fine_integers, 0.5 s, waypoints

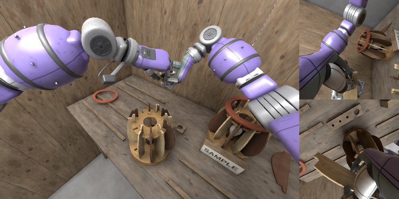R 584 -67 324, 17 97 -19, -43 -10 -90, 24, tips 17 20 107, 17 74 108, 6 45 63, -10 42 56. L 504 -60 359, 54 -27 -80, 14 96 -23, 4, tips 15 -37 125, 24 -57 125, 7 -55 126, -10 -40 66. Base. Camera 148 -4 557, 77 -4 -64, -5 -100 0
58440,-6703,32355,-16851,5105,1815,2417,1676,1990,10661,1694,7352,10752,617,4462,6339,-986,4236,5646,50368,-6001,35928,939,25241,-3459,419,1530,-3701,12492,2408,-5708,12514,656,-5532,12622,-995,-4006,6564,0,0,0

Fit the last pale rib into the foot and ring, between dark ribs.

58432,-6697,32363,-16848,5105,1820,2671,1571,1756,10682,1680,7457,10762,618,4438,6400,-987,4188,5657,50347,-5971,35959,935,25239,-3461,0,1623,-4901,12060,2281,-5028,12325,552,-4830,12269,-995,-4006,6364,10,9,-1
